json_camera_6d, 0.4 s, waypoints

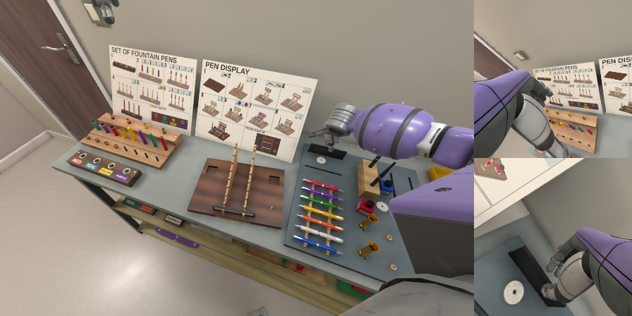R 350 -47 716, 33 67 67, 15 -74 66, 20, tips 15 29 124, 21 64 125, 4 64 125, -13 65 122. L -225 -268 336, 0 64 77, 36 71 -60, 96, tips 15 12 123, 21 -106 124, 4 -106 125, -13 -107 122. Base. Head -21 50. Camera 590, 0 -64 -77
{"right": {"position": [0.350, -0.047, 0.716], "rotation": [-0.934, 0.116, 0.339, 0.149, -0.736, 0.661], "gripper": 0.020, "thumb": [0.015, 0.029, 0.124], "index": [0.021, 0.064, 0.125], "middle": [0.004, 0.064, 0.125], "ring": [-0.013, 0.065, 0.122]}, "left": {"position": [-0.225, -0.268, 0.336], "rotation": [0.933, -0.277, 0.228, 0.359, 0.715, -0.600], "gripper": 0.096, "thumb": [0.015, 0.012, 0.123], "index": [0.021, -0.106, 0.124], "middle": [0.004, -0.106, 0.125], "ring": [-0.013, -0.107, 0.122]}, "base": [0.000, 0.000, 0.000], "head": [-0.367, 0.873]}

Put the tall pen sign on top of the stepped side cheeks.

{"right": {"position": [0.350, -0.031, 0.735], "rotation": [-0.934, 0.116, 0.339, 0.148, -0.736, 0.660], "gripper": 0.012, "thumb": [0.015, 0.035, 0.124], "index": [0.021, 0.060, 0.125], "middle": [0.004, 0.059, 0.125], "ring": [-0.013, 0.060, 0.122]}, "left": {"position": [-0.226, -0.268, 0.336], "rotation": [0.933, -0.278, 0.227, 0.359, 0.716, -0.599], "gripper": 0.096, "thumb": [0.015, 0.012, 0.123], "index": [0.021, -0.106, 0.124], "middle": [0.004, -0.106, 0.125], "ring": [-0.013, -0.107, 0.122]}, "base": [0.000, 0.000, 0.000], "head": [-0.366, 0.871]}
